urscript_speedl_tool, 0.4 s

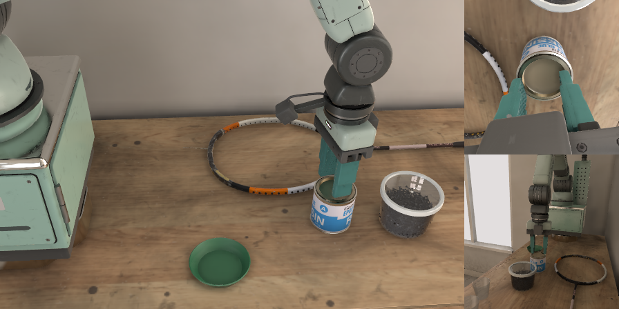R 161 552 613, -1 100 0, 28 0 -96, 40. Camera 642, 0 64 77, 100 0 0

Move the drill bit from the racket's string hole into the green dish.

speedl(in_tool([-0.091, -0.141, -0.021, 0.00, 0.00, 0.20]), a=5)
rq_move(146)
